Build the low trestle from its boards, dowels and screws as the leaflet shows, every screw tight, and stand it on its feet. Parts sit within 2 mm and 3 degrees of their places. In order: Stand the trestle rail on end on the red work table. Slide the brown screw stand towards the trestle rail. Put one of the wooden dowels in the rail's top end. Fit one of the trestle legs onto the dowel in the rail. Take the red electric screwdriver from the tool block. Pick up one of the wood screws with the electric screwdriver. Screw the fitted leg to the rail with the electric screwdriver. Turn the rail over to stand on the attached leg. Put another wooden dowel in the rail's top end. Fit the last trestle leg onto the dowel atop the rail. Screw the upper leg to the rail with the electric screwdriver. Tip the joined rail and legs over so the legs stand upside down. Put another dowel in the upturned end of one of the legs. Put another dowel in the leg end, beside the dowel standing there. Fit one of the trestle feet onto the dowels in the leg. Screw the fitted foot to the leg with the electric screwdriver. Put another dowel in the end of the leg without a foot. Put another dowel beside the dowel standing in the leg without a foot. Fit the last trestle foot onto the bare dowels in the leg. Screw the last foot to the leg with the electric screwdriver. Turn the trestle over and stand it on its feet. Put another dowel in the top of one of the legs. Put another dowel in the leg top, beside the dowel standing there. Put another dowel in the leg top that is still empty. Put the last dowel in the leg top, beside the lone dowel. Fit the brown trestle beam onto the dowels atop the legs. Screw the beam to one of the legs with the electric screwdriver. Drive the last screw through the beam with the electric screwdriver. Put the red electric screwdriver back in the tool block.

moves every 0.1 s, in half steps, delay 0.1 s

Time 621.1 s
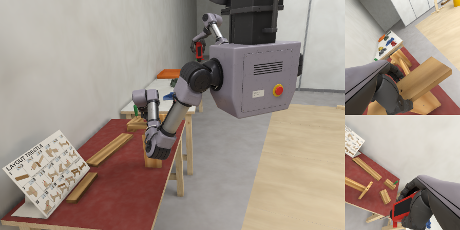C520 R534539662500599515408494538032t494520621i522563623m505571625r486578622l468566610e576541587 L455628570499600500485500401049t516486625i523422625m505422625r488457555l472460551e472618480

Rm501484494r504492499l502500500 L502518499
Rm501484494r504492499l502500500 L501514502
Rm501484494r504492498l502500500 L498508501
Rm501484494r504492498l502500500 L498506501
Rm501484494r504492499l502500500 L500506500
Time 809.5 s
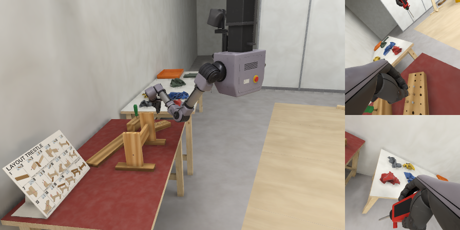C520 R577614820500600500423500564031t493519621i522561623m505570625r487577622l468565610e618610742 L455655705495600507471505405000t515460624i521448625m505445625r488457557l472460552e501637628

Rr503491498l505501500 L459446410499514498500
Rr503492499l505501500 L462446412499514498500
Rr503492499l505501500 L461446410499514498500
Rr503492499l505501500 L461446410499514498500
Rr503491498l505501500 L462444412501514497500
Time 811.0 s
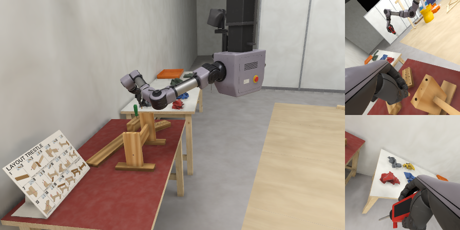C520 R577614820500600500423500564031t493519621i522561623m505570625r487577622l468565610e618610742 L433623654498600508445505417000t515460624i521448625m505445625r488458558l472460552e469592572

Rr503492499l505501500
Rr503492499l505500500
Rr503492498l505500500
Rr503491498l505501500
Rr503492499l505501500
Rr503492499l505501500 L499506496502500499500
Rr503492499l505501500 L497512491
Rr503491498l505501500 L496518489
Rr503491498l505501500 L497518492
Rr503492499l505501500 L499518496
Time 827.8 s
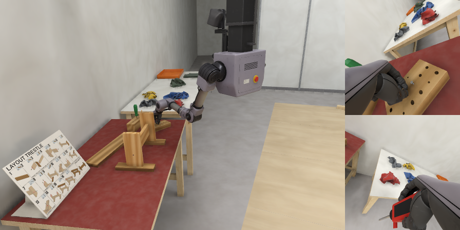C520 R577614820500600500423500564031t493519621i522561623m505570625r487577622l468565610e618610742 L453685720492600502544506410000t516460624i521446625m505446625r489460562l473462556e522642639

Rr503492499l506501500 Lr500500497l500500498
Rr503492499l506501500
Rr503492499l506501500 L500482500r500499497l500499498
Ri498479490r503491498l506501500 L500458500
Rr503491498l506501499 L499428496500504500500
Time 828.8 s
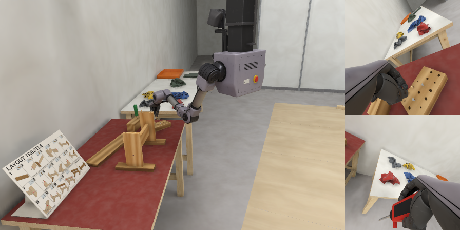C520 R577614820500600500423500564031t493519621i522561623m505570625r487577622l468565609e618610742 L452664713492600504528506404000t515460624i521446625m505446625r488458556l472461551e516642635

Rr503491498l506502500 L495454444499542498500
Rr503492499l506501500 L493454445501542497500
Rr503492499l506501500 L494454443501542497500
Rr503492499l506501500 L496454442499540498500
Rr503491498l506501500 L497454444500540500500
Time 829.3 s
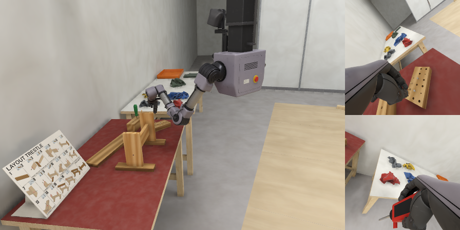C520 R577614820500600500423500564031t493519621i522561623m505570625r487577622l468565610e618610742 L451652698494600507493506400000t515460624i521446625m505446625r488458556l472461551e500638618

Rr503491498l506501500 L496452442500540500500
Rr503491498l506501500 L495452440499540498500
Rr503492499l506501500 L495452440499540498500
Rr503492499l506501500 L497452439501542497500
Rr503492499l506501500 L497452437501542497500
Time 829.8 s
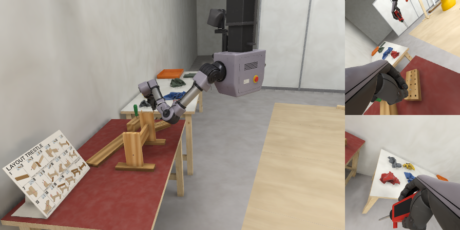C520 R577614820500600500423500564031t493519621i522561623m505570625r487577622l468565610e618610742 L450640683496600508459506409000t515460624i521446625m505446625r488458556l472461551e484627600

Rr503491498l506501500 L498454435499540498500
Rr503491498l506501500 L497454433499540498500
Rr503491498l506501499 L497456427499540498500
Rr503492498l506501499 L495458421499540498500
Rr503492498l506501500 L494468424499536498500
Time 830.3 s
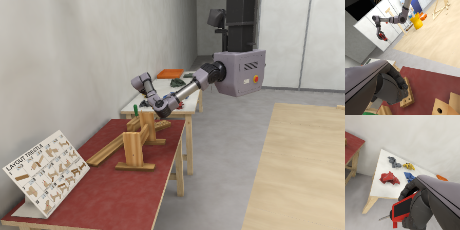C520 R577614820500600500423500564031t493519621i522561623m505570625r487577622l468565609e618610742 L450628666499600509430506429000t515460624i521446625m505446625r488458556l472461551e473608584

Rr503492499l506502500 L493474428499532498500
Rr503492499l506501500 L495484444497522499500t501493497r500499499l500499500
Rr503492499l506501500 L495490462497514499500
Rr503491498l506501500 L498496482499508498500
Rr503491498l506501500 L500498494
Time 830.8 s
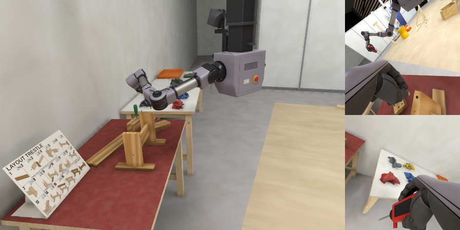C520 R577615820500600500423500564031t493519621i522561623m505570625r487577622l468565610e618610742 L448623651501600508416505446000t516460623i521446625m505446625r488457556l472460551e470593573

Rr503492498l506501500
Rr503492499l506501500
Rr503492499l506501500
Rr503492499l506501500
Rr503491498l506501500
Rr503491498l506501500
Rr503491498l506501500
Rr503492499l506501500 L499506496
Rr503492499l506501500 L497512492
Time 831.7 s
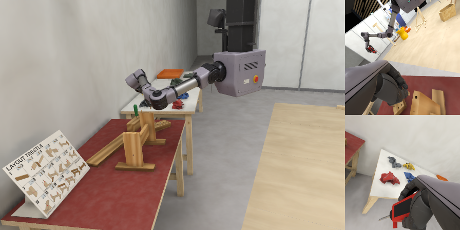C520 R577614820500600500423500564031t493519621i522561623m505570625r487577622l468565610e618610742 L448623651502600508416506446000t516460623i521446625m505446625r488457555l472460551e470592572

Rr503492499l506501499 L498516490
Rr503491498l506501499 L499518492
Rr503491498l506501500 L501518496
Rr503491498l506502500 L500516500
Rr503492498l506501500 L501514502
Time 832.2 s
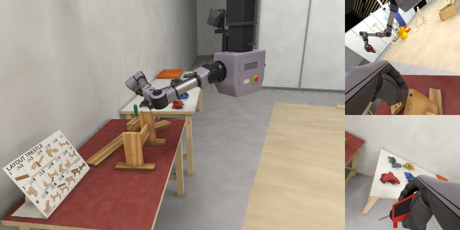C520 R577614820500600500423500564031t493519621i522561623m505570625r487577622l468565609e618610742 L448628649502600508416506446000t516460623i521446625m505446625r488457555l472460551e470590570

Rr503492498l506501500 L500510500
Rr503492499l506501500 L500508500
Rr503492499l506501500 L498508501
Rr503492499l506501500 L499508503
Rr503491498l506501500 L501508502
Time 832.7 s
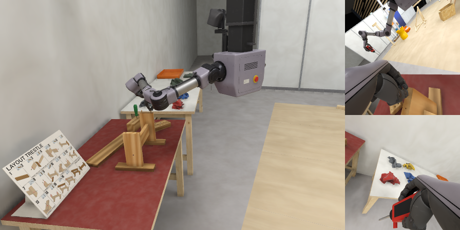C520 R577614820500600500423500564031t493519621i522561623m505570625r487577622l468565610e618610742 L448630649502600508416506446000t516460623i521446625m505446625r488457555l472460551e471592570

Rr503491498l506501500 L500508500
Rr503492498l506501500 L500506500
Rr503492499l506501500 L500504500
Rr503492499l506501500
Rr503492499l506501500 L501500502
Rr503491498l506501500 L501496502
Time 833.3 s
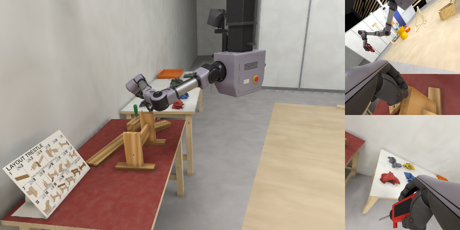C520 R577614820500600500423500564031t493519621i522561623m505570625r487577622l468565610e618610742 L448631649502600508416506446000t516460623i521447625m505447625r488457555l472460551e471593570

Rr503491498l506501500 L501494502
Rr503491498l506501500 L501494502t500493499
Rr503492499l506501499 L501494502t500492498r500500501
Rr503492499l506501499
Rr503492499l506501500 Li500503499
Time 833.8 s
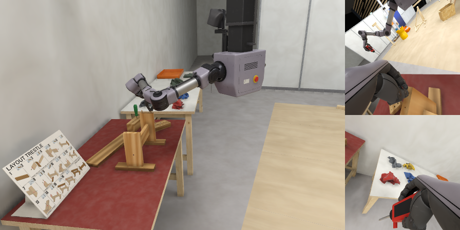C520 R577615820500600500423500564031t493519621i522561623m505570625r487577622l468565610e618610742 L448630649502600508416506446000t516460624i521447625m505448624r488457556l472460551e471592570

Rr503491498l506502500 Lt500495498
Rr503491498l506501500 Lm500501500r500501501l500501501
Rr503491498l506501500
Rr503492498l506501500
Rr503492499l506501500
Rr503492499l506501500
Rr503492499l506501500
Rr503491498l506501500 Lr500500501l500500501
Rr503491498l506501500 Lt500498499i500499500m500499500r500501502l500501502
Rr503491498l506501500 Lt499504500i501494500m500494500r500501505l500501504
Rr503492499l506501500 Lt499509501i501491501m500490501r500502507l501502506
Rr503492499l506501500 Lt499509501i501491501m500490502r500501506l500501505
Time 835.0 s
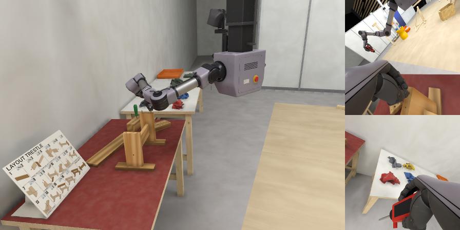C520 R577615820500600500423500564031t493519621i522561623m505570625r487577622l468565610e618610742 L448630649502600508416506446001t515461623i521445625m505446624r489459561l473462555e471592570

Rr503492498l506501500 Lt500507501m500494501
Rr503491498l506501500 Lt500503500
Rr503491498l506501499 Ll500500501
Rr503492499l506501499
Rr503492499l506501500
Rr503492499l506502500
Rr503491498l506501500
Rr503491498l506501500
Rr503491498l506501500 L500498500
Rr503492498l506501500 L500482500
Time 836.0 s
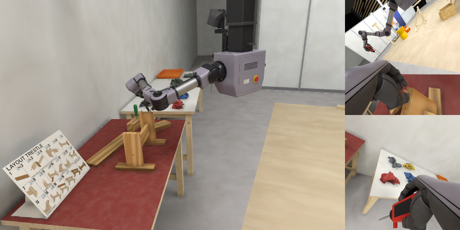C520 R577614820500600500423500564031t493519621i522561623m505570625r487577622l468565609e618610742 L448630649502600508416506446017t515469624i522437626m505438625r489460566l473462560e471592570

Rr503492499l506501500 L501462502
Rr503492499l506501500 L500456519500494500500
Rr503492499l506501500 L500468540500484500500
Rr503491498l506501500 L501504563500476500500
Rr503491498l506501500 L500542577500470500500
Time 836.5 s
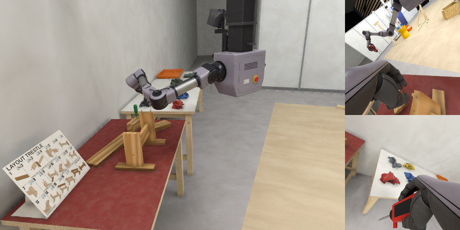C520 R577615820500600500423500564031t493519621i522561623m505570625r487577622l468565610e618610742 L448623653501600508419506442017t515469624i522437626m505438625r489460566l473462560e470593573

Rr503491498l506501500 L501564587500466500500
Rr503492499l506501500 L502568589500466500500
Rr503492499l506501500 L501566587501466502500
Rr503492498l506501500 L499568585501466502500
Rr503491498l506501500 L500570587501464502500
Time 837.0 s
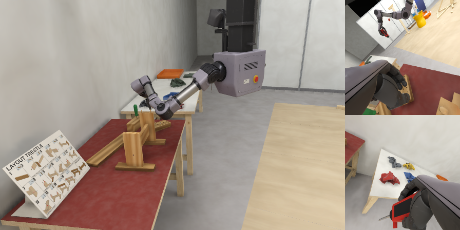C520 R577614820500600500423500564031t493519621i522561623m505570625r487577622l468565610e618610742 L448637674500600508438506422017t515469624i522437626m505438625r489460566l473462560e476617592

Rr503491498l506501499 L502568589501466502500
Rr503492499l506501499 L501568587501466502500t500499500
Rr503492499l506501500 L499568585501466504500
Rr503492499l506502500 L501570585499466503500
Rr503491498l506501500 L501568585499466503500
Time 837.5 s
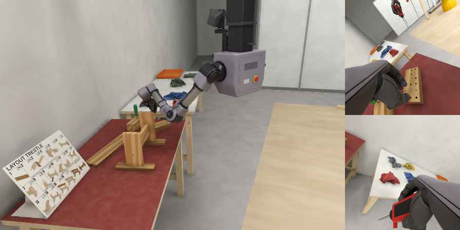C520 R577614820500600500423500564031t493519621i522561623m505570625r487577622l468565609e618610742 L448654696498600507465506406016t515469624i522437626m505438625r489460566l473462560e491632616

Rr503491498l506501500 L500568587501466502500
Rr503491498l506501500 L501568587501466504500
Rr503492498l506501500 L501564578499468504500
Rr503492499l506501500 L501554568499472504500
Rr503492499l506501500 L500538547501480504500
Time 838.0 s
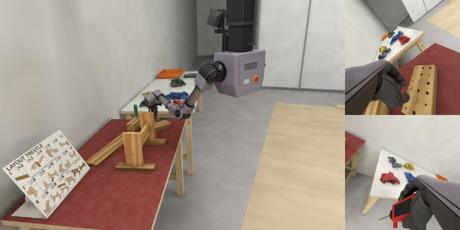C520 R577614820500600500423500564031t493519621i522561623m505570625r487577622l468565610e618610742 L448671718496600506494505400016t515468624i522437626m505438625r489460566l473462560e504635637

Rr503492499l506501500 L499526532501488502500
Rr503491498l506501500 L499516515501494502500
Rr503491498l506501500
Rr503491498l506501500
Rr503492499l506501500
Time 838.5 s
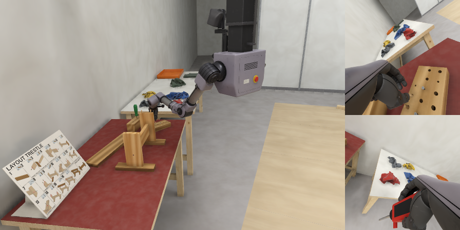C520 R577614820500600500423500564031t493519621i522561623m505570625r487577622l468565610e618610742 L448677725494600505504506400016t515468624i522437626m505438625r489460566l473462560e508634643

Rr503492499l506501500
Rr503492498l506501500
Rr503491498l506501499
Rr503491498l506501499
Rr503492499l506501500 L501502502
Rr503492499l506502500 L501510502
Rr503492499l506501500 L501520502
Rr503491498l506501500 L500526500
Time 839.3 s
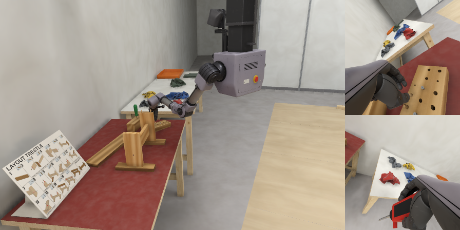C520 R577614820500600500423500564031t493519621i522561623m505570625r487577622l468565609e618610742 L448678725494600506504506400016t515468624i522437626m505438625r489460566l473462560e508634643

Rr503491498l506501500 L500528500498498501500
Rr503491498l506501500 L500524500
Rr503492498l506501500 L501518502500500500500
Rr503492498l506501500 L500510500
Rr503492499l506501500
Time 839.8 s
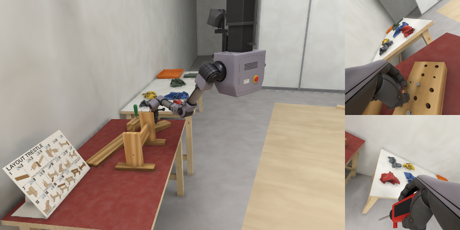C520 R577614820500600500423500564031t493519621i522561623m505570625r487577622l468565610e618610742 L448685725494600505504505400016t515468624i522437626m505438625r489460566l473462560e508634644

Rr503492499l506501500
Rr503492499l506501500 Li500502500m500501500
Rr503491498l506501500 Lt500496500i499506500m500505500
Rr503491498l506501500
Rr503492498l506501500 Lt500496500i499507499m500505500
Rr503492499l506501500 Lt500496500i499507499m500505500
